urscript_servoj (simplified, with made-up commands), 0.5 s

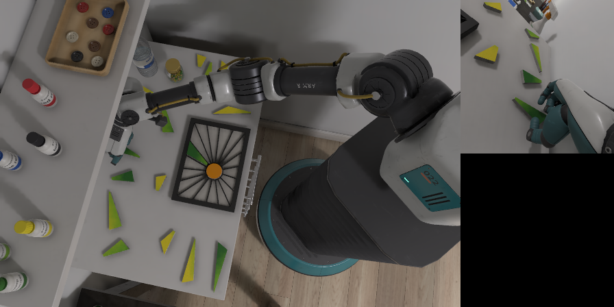R joints 24 44 57 68 -59 -63, 499 -556 16, 13 -13 -98, 87 48 5, 16, tips 17 25 106, 17 68 108, 6 44 74, -10 40 66, -21 39 59. Torso joints 438. Base. Camera 402 -142 1038, -14 -20 -97, -80 60 -1
servoj([0.4253, 0.7629, 0.9977, 1.1817, -1.0217, -1.0926])
rq_move(213)
set_thumb([0.017, 0.025, 0.106])
set_index([0.017, 0.068, 0.108])
set_middle([0.006, 0.044, 0.074])
set_ring([-0.010, 0.040, 0.066])
set_little([-0.021, 0.039, 0.059])
set_torso([0.438])
set_base([0.000, 0.000, 0.0000])

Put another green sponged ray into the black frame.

servoj([0.4488, 0.7425, 0.9341, 1.1832, -1.0056, -1.1439])
set_index([0.017, 0.067, 0.108])
set_base([0.000, 0.000, 0.0001])
